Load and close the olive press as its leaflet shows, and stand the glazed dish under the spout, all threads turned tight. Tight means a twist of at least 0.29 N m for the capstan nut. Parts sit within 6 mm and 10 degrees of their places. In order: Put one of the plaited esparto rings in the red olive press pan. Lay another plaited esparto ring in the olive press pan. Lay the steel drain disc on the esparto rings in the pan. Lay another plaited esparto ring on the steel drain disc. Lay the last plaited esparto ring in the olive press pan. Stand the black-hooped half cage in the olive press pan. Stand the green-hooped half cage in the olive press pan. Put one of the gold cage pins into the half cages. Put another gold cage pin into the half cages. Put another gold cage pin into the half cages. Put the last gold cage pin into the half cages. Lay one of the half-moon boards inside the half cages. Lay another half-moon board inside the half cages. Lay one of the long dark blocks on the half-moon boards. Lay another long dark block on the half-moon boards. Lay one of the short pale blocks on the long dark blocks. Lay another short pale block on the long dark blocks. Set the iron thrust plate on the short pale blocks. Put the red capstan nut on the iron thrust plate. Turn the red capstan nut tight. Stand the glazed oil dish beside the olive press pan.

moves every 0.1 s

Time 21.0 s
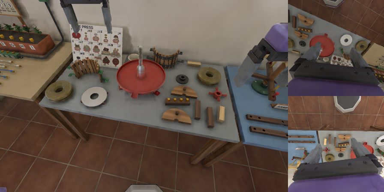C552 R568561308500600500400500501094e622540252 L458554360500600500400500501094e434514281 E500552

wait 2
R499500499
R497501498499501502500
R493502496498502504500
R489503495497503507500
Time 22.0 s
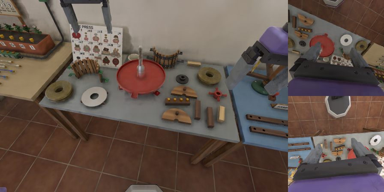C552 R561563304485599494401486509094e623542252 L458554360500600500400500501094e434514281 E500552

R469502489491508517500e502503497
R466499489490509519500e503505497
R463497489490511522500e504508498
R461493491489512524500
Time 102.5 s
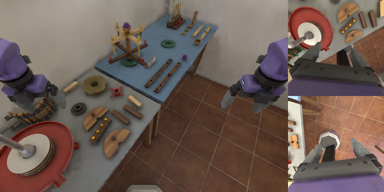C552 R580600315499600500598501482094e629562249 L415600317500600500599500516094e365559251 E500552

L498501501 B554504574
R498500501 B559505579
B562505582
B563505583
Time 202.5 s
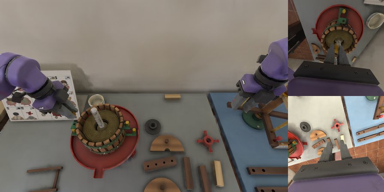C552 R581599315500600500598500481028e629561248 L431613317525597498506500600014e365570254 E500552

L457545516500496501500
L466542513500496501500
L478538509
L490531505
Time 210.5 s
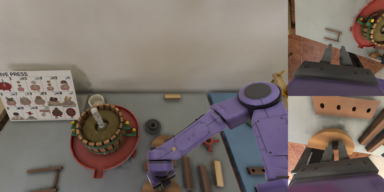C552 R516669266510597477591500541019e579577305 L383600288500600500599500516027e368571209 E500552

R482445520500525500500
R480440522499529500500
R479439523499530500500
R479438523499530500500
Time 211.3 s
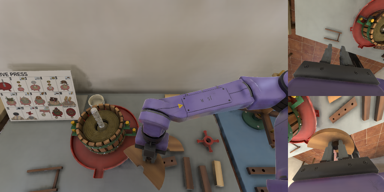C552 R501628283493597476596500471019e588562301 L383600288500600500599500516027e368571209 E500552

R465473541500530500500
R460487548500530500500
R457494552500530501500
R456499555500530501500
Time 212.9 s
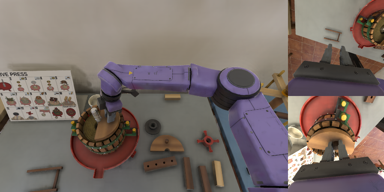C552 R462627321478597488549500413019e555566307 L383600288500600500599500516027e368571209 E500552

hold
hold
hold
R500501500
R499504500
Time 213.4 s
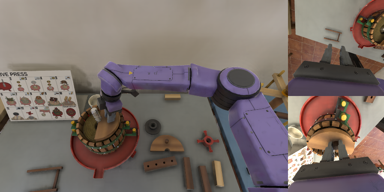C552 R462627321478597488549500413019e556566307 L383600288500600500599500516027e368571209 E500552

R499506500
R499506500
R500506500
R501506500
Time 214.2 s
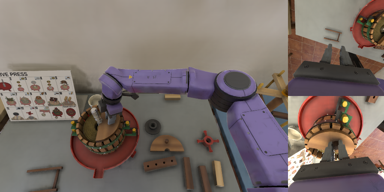C552 R462632321478597488549500413019e555569308 L383600288500600500599500516027e368571209 E500552

R500506499
R501506500
R501506500
R501506500
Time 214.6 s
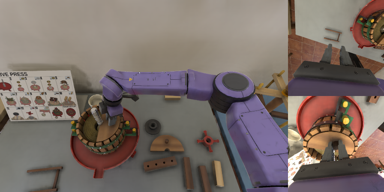C552 R462634321478597487549500413019e555570308 L383600288500600500599500516027e368571209 E500552

R500506500
R500506500
hold
hold
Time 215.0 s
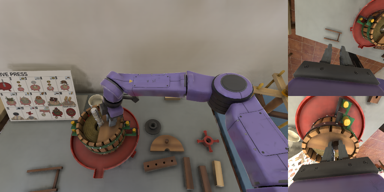C552 R462636321478597487549500413019e555571308 L383600288500600500599500516027e368571209 E500552

hold
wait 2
R501495500500500500513 L511500502500502500522
R502488500 L524500505499503500500
R506478500 L542500508498505500500
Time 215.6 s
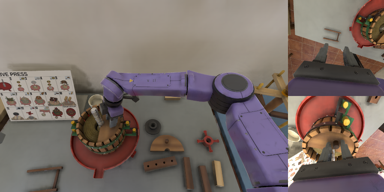C552 R462635321478597488549500413032e555570308 L386600288500600500599500514049e368571211 E500552

R514473500500498500500 L554499511497506500500
R528475499501495499500 L563499512497508500500
R542480498501492498500 L566499513497508499500
R555484497502489497500 L567500513497508499500
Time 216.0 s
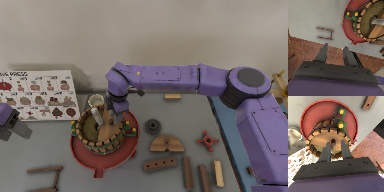C552 R470626321479597488553501415032e563565307 L406600292500600496600501506049e364571227 E500552

R562485497502487496500 L568500514497508499500
R565485497502486496500 L568500513497508499500
R566485497502486496500 L568500513497508499500
R566485497502486496500 L568500514498508499500e522492579
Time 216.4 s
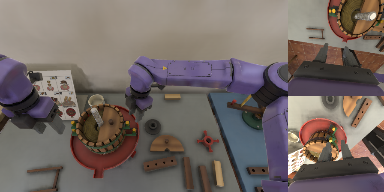C552 R492621320485598488566501425032e581559303 L430600296499600492600501496049e365567253 E500552

R566484496502486496500 L568500514498508499500e531495579
R566484497502486496500 L569500514497508499500e539498577
R565484497503486496500 L568501514497508499500e547497571
R565485497503486497500 L567504513497508500500e551500564
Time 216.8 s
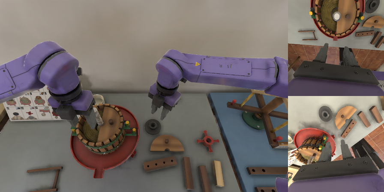C552 R515615318490599489577501437032e598554293 L454600301498599489599501486049e378565281 E500552

R565485497503486497500 L564508513498508500500
R566485497503486497500 L561515512498508500500
R565484497503486497500 L558521512498508499500
R565484497503486497500 L555529511497508499500
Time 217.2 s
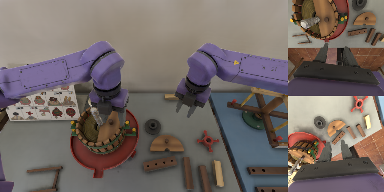C552 R538610317494600492587501451032e613552279 L476604305496599486597501476049e397566298 E500552

R564484497503486497500 L552536511497508500500
R565485498503485497500 L549542511498508500500
R565485498503486497500 L548547511498508500500
R563485498503486498500 L546550510498507500500
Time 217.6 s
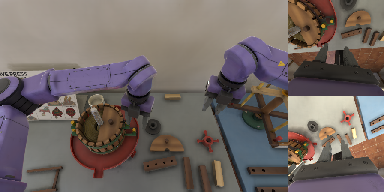C552 R561604316498600496594501467032e624555262 L494617308493598482594501467049e415572306 E500552

R558486498504488498500 L546551510498507500500
R547489498503490498500 L545551510498508500500
R535492498502492498500 L545552510498508500500e550527502
R520495499 L544552510498508500500e552528498
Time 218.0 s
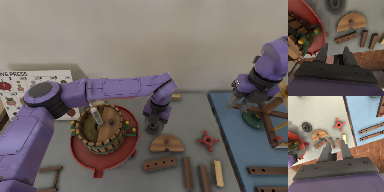C552 R578600315499600500598501479032e629561250 L510635312490597480591501458049e432580309 E500552

L543552510498508500500
L541551510499507500500
L535549509499506500500
R500500500 L524543506500504500500
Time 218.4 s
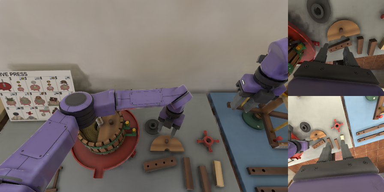C552 R581599315500600500598500481032e629562249 L525653314487597478587500450049e451588306 E500552

L513534504
L504521502501501499500
L500510502
hold
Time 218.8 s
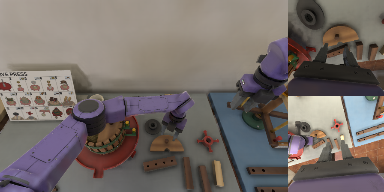C552 R581599315500600500598500481032e629562249 L528662315486597478586500448049e457593303 E500552

hold
hold
hold
hold
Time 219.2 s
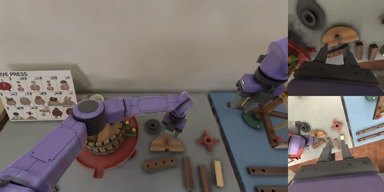C552 R581599315500600500598500481032e629562249 L528662315487597478586500448049e456593303 E500552

hold
L500508499
L500517499
L500527499
L500531500
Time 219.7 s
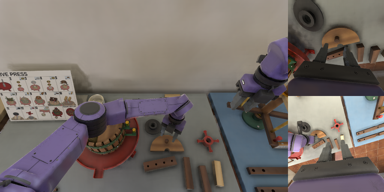C552 R581599315500600500598500481032e629562249 L528667315487597478586500448049e457595302 E500552

R500500500 L500531499
L500528499
L500522500
L500517500
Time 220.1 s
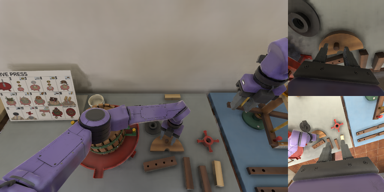C552 R581599315500600500598500481032e629562249 L528677315487597478586500448049e460600299 E500552

L500510500
hold
hold
L500500500500500500460
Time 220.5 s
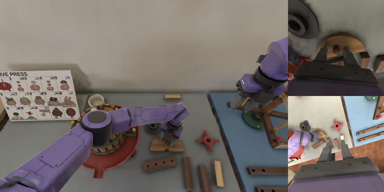C552 R581600315500600500598500481032e629562249 L528680315487597478586500448049e460601299 E500552

L500500500500500500460
L500500500500500500464
hold
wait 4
L502490500
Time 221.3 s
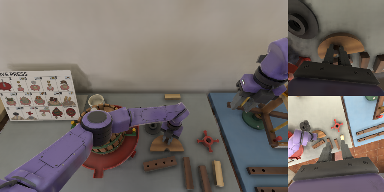C552 R581600315500600500598500481032e629562249 L528680315487597478586500448019e460601299 E500552

L505480500
L508467500
L509460499
L509451499
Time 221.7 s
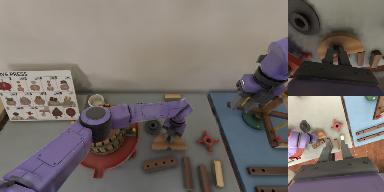C552 R581600315500600500598500481032e629562249 L530671315487597478586500448019e460597300 E500552

L508446500
L503442500500497500500
L497441500499494500500
L487440500499490500500
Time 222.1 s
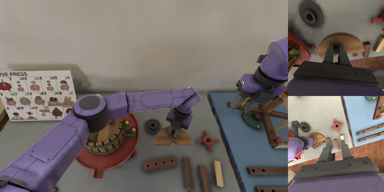C552 R581600315500600500598500481032e629562249 L532651315488597478587500451019e458587304 E500552

L478440500499488500500
L471441501500486501500
L467441501499484501500e462478509
L467441501499483501500
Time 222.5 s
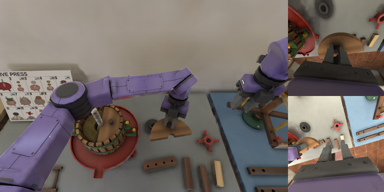C552 R581599315500600500598500481032e629562249 L523630315491597477594500466019e446577309 E500552

L466441501499483500500
L466442501500483500500
L465443501499483500500
L463447501499483501500
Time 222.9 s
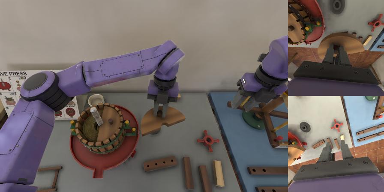C552 R581598315500600500598500481032e629561249 L511609316497597475599500486019e432569309 E500552

L461451501499483501500
L458457502500483501500
L454462502500483500500
L450468503499483500500
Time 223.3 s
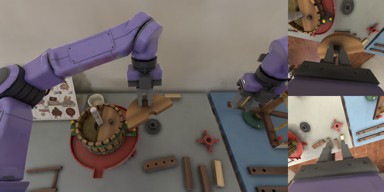C552 R581599315500600500598500481032e629561249 L497593316502597475600500507019e418562307 E500552

L447474503499483500500
L444481503499483500500e452499480
L441486503500483500500e451502476
L437492503499483501500
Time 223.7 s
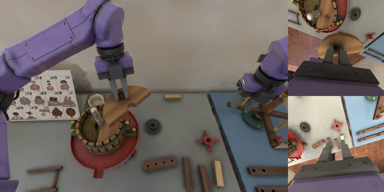C552 R581599315500600500598500481032e629562249 L478586318508597476596499527019e401562300 E500552

L434497504499483501500
L433499504499484501500
L433500504500483500500
L435502504500483500500
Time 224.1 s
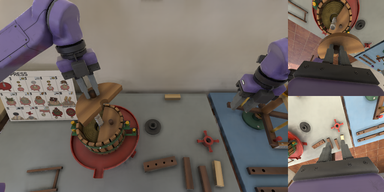C552 R581600315500600500598500481032e630562249 L455585319512597477589500546019e384563287 E500552

L438506504500483500500
L446514503500483501500
L455523503500483501500
L466535503499483501500
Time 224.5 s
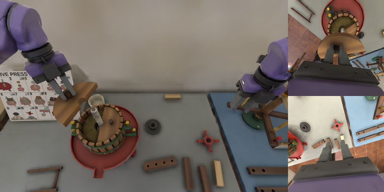C552 R581600315500600500598500481032e630562249 L435589321517597481577499564019e373566273 E500552

L476544502499483500500
L486554502500483500500
L495560501500484500500
L501559501500485500500e495519485
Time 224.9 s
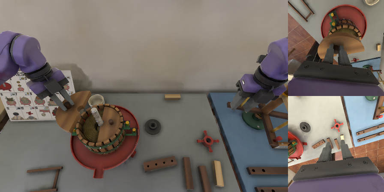C552 R581600315500600500598500481032e630562249 L429607321520597484562500578019e369572265 E500552

L506553500500487500500
L511540500500491500500
L516528500500495500500
L521518500
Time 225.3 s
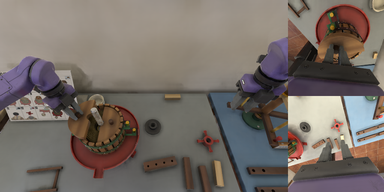C552 R581599315500600500598500481032e630562249 L432623321522597486552500585019e368577263 E500552

L522513500501499500500
L516507500
hold
hold
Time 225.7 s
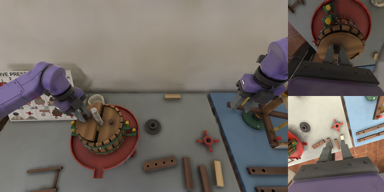C552 R581600315500600500598500481032e629562249 L438626321522597487551500586019e369578266 E500552

hold
hold
hold
hold
L501501500
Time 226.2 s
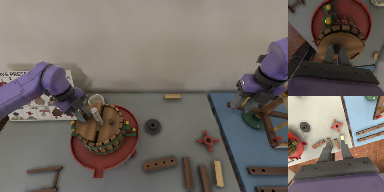C552 R581600315500600500598500481032e629562249 L438626321522597487551500586019e369578266 E500552

L502503500
L502505499500499500500
L501506499
L500506499
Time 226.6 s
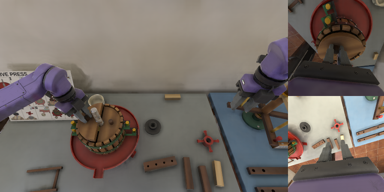C552 R581600315500600500598500481032e630562249 L438628321522597487550500586019e370579266 E500552

L499506500
L499506500
L499506500
L499506500
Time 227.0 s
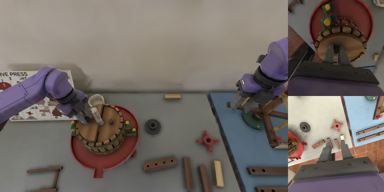C552 R581599315500600500598500481032e630562249 L438631321522597487550500586019e369579266 E500552

L499506500
L500506500
L500506500
L500506500
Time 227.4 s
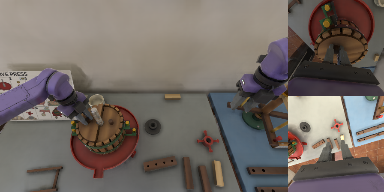C552 R581599315500600500598500481032e630562249 L438633321522597487550500586019e370580266 E500552

L500506500
L500506499
L500507499
L500505500
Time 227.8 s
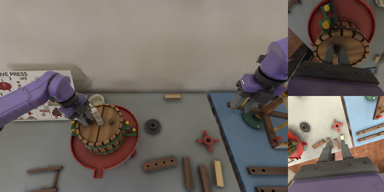C552 R581599315500600500598500481032e630562249 L438636321522597487550500586019e369580266 E500552

L500503500
hold
hold
hold
R496508495498499500528 L499495500500500500513
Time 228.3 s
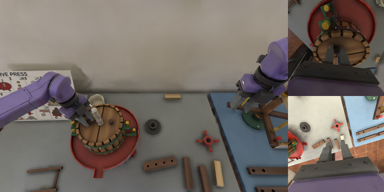C552 R581600315500600500598500481032e630562249 L438636321522597487550500586019e370581266 E500552

R491518490496499501500 L498488500
R483532483493498501500 L495478499500501500500
R478542479490497502500 L491472496500503500500
R474549475488497502500 L480471488501508502500
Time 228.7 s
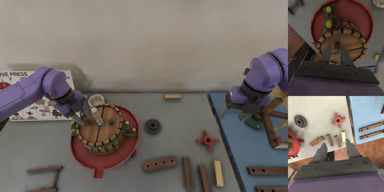C552 R575611309499600490599499484060e629563250 L435629321522597487552500585032e369579265 E500552

R473552473488497502500 L469474480502514503500
R472553472488497502500 L459475473503519505500
R472553472488496502500 L454475469504522505500
R472553472487496502500 L452475468504523505500
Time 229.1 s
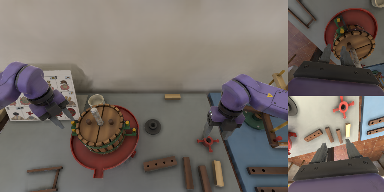C552 R565630300498597475599499488060e628563256 L421620312514598488570499571032e365573253 E500552

R472553472487497502500e488508532 L451475468504523505500
R472553472487497502500 L451475468504523505500e498488446
R472553473488497502500 L451475469505523505500e501487444
R475551476490497502500 L451475468505523504500e506484443
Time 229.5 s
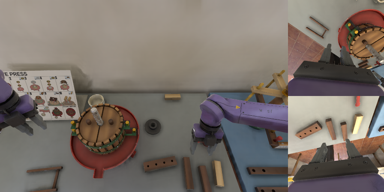C552 R555649290498591460600499492060e623565269 L404610301505600492587499549032e363568234 E500552

R479549479491498501500 L452475469506523504500
R486542487494499501500 L454475470505522503500
R493533493 L458477472505521503500
R498519498 L465481477504517502500
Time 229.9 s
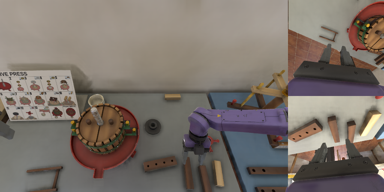C552 R550663285498588453600500494060e617571279 L388602291501600498597500525032e367564214 E500552

R500508500 L474486483503513501500
L485492491
L493497496
hold
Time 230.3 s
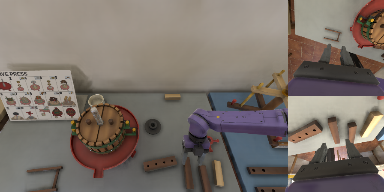C552 R550664285497588453600500494060e616572280 L383599288500600500599499516032e370563207 E500552

L500500500500500501500
R500500500
hold
hold
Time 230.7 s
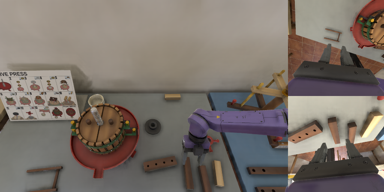C552 R550664285497589454600500494060e616572280 L383599287500600500599500516032e370563207 E500552

hold
R500508500
R500517499
R500527499
R499532499500499500500
